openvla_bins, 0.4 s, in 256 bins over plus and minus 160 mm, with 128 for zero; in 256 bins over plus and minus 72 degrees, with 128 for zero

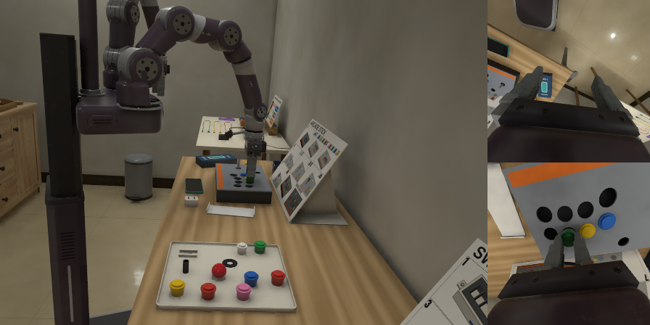R 25 35 1403, -7 96 28, -9 -29 95, 23. L -368 -305 1680, -7 96 28, -41 -29 87, 94. Base. Camera 1380, 7 -96 -28

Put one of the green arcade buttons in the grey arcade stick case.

126 145 133 128 128 128 0 128 128 128 128 128 128 255 128 128 128
